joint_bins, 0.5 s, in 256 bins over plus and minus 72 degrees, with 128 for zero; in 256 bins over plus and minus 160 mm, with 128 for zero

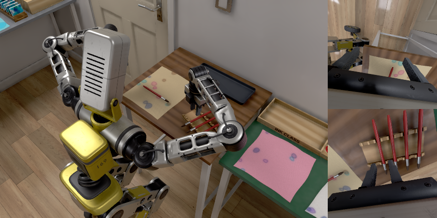R joints 120 46 -99 111 113 -94 81, 383 -171 88, 0 0 -100, -27 -96 0, 30. L joints 133 69 -104 122 116 -104 -37, 322 282 112, 0 0 -100, 100 -1 0, 110. Torso joints 229. Base. Camera -275 -635 1004, 47 47 -75, 68 -73 -3

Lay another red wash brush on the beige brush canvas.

117 129 123 130 116 137 127 69 128 128 128 128 128 128 128 255 128 128 128 128
